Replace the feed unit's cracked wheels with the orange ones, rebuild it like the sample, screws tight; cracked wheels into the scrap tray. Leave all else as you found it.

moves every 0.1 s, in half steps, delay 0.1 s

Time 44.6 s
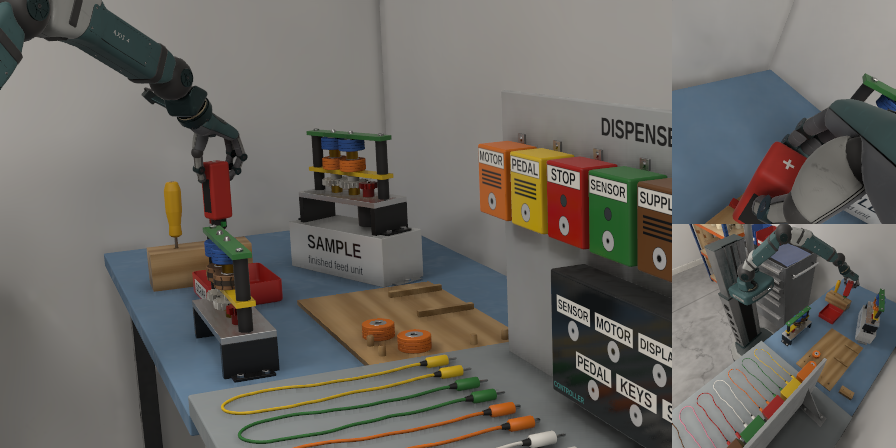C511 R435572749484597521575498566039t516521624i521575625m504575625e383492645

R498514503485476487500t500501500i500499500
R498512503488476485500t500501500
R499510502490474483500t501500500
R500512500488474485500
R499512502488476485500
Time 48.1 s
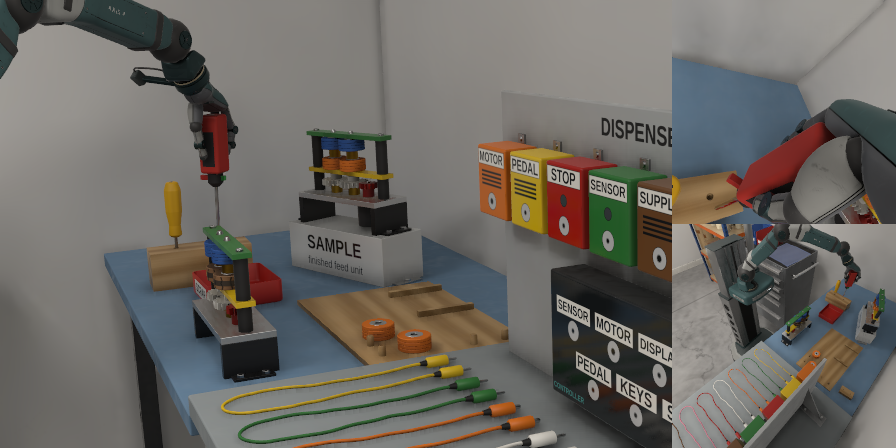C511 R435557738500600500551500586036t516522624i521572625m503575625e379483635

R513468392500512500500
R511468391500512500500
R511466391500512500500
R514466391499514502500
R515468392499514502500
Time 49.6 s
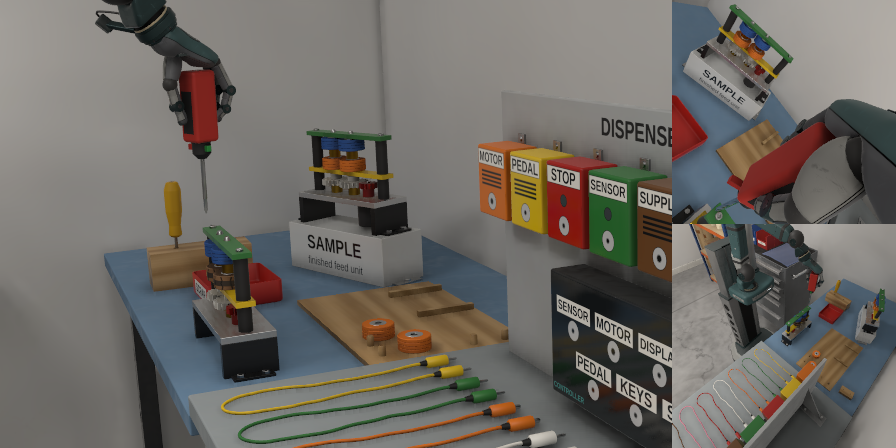C511 R443533650501600501586499551036t515522624i521572625m503575625e345465587

R513486417498520499500
R511490442498514499500
R507496468
hold
R503498495
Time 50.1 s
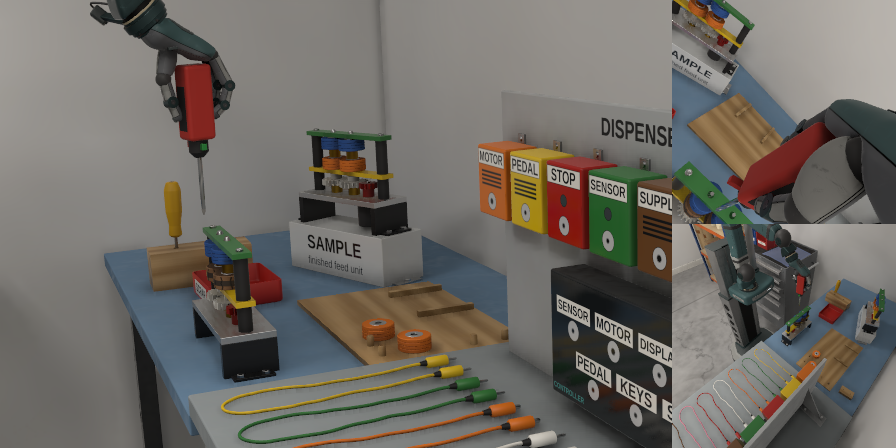C511 R444531638501600501591499542036t515522624i521572625m503575625e340466585

hold
hold
hold
R507498483500506500500
R516498462500512500500
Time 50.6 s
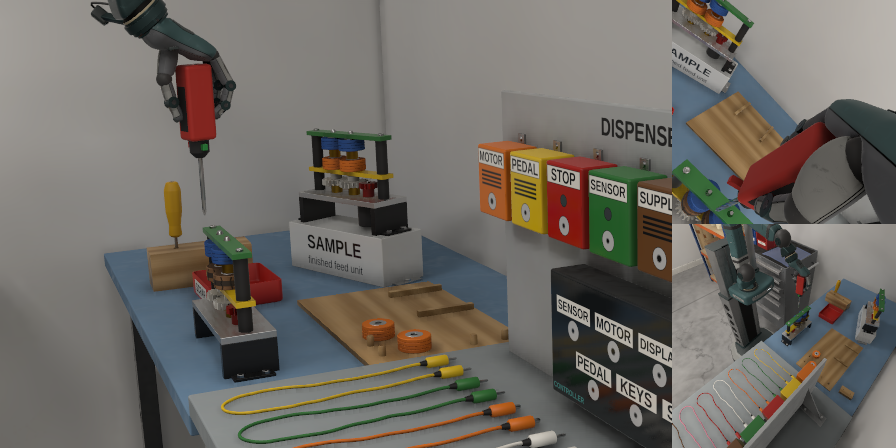C511 R445531636501600500591499540036t515522624i521572625m503575625e340466585

R528498437500518500500
R538498415500526500500
R546500401500530500500
R546502396498530499500
R542518403498526499500
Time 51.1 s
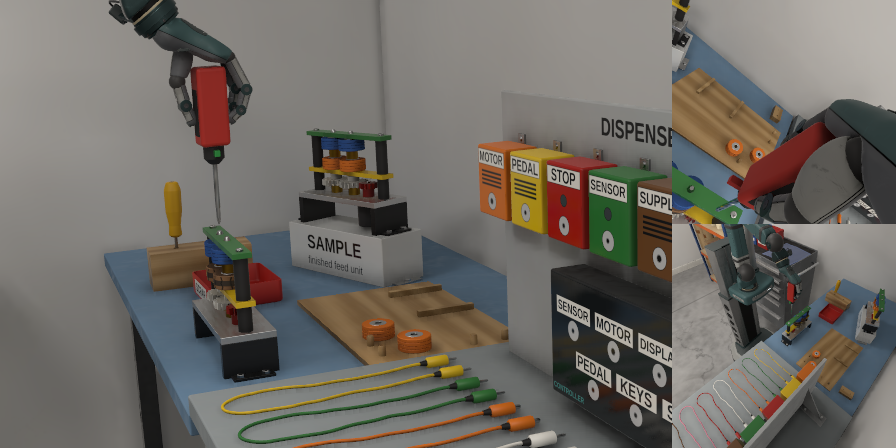C511 R456532613501600501599499516036t515522624i521572625m503575625e341466589

R536540415498522499500
R526572438498516499500
R515594460498510499500
R508598474498506499500m501485495
R506590480498504499500
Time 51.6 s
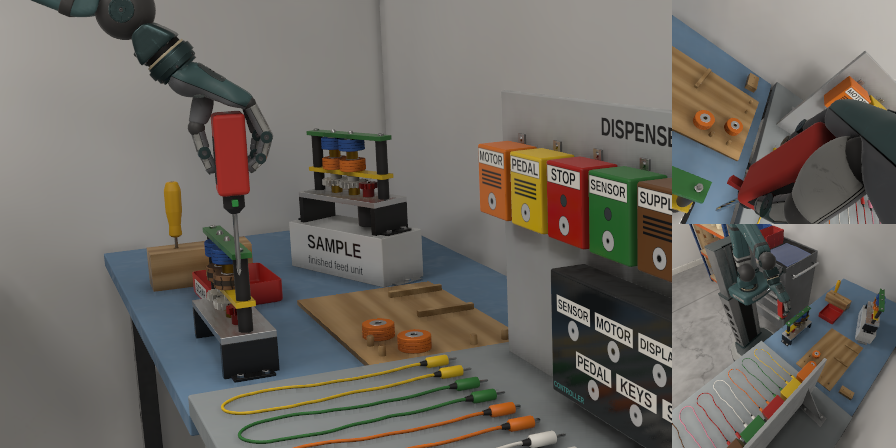C511 R461554601501600500600499505036t514522624i521572625m504575625e350465591

R503578488
R501566496
R498542506500498500500
R497520515500496500500
R496506519500496500500
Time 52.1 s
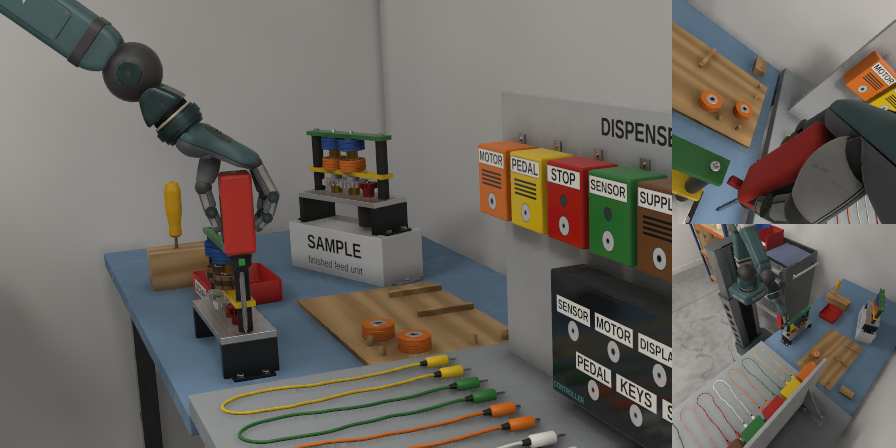C511 R461566602501600500600499506036t514522624i521572625m504575625e358465591

R495500518500496500500
R497500512500496500500
hold
R501498496500502500500
R503496485500504500500
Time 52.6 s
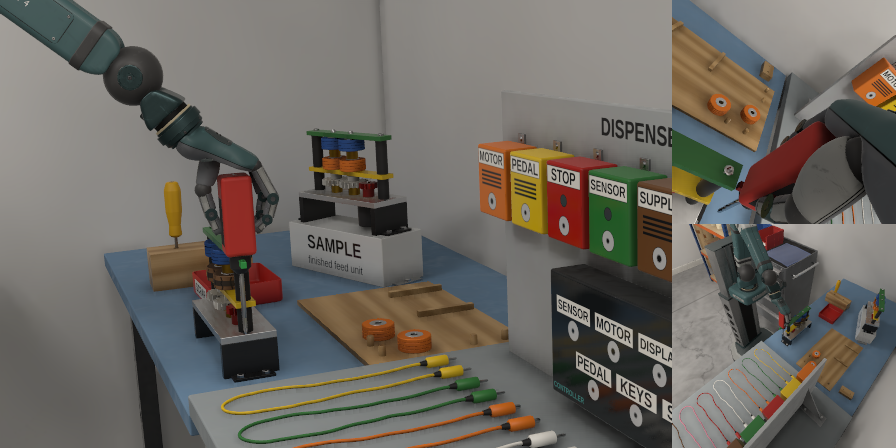C511 R461567603501600500600499508037t513522624i521572625m504575625e358465591

R502496487500504500500t505537485
hold
hold
R500482500
R500460500
